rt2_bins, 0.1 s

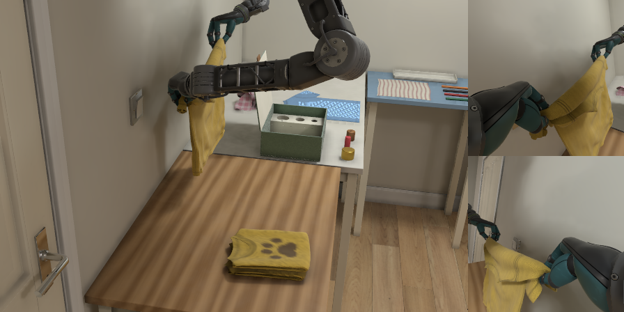R 283 -210 437, 16 53 -83, 81 41 41, 0, tips 14 40 125, 22 49 125, 5 50 126, -12 47 122. L 299 157 377, 10 -53 -84, -78 48 -40, 0, tips 10 -47 121, 23 -54 124, 4 -62 126, -12 -53 122. Base. Camera -72 1683 965, 14 -89 -44, -99 -16 2

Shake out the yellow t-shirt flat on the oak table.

0 129 128 126 124 130 126 255 128 128 128 128 128 128 128 128 128 128 128 128 129 128 129 129 129 128 255 128 128 128 128 128 128 128 128 128 128 128 128 128 128 128
